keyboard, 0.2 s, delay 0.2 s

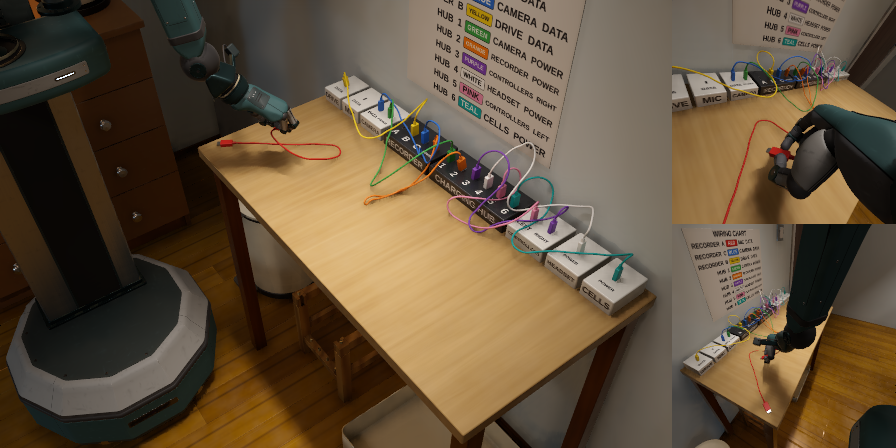R -163 819 1183, 10 93 35, 91 5 -41, 2, tips 18 34 107, 19 58 108, 6 45 63. Base. Camera 897, -3 68 73, 100 5 0

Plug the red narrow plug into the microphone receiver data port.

> d8 r3 w1 i5 e5 l4 x2
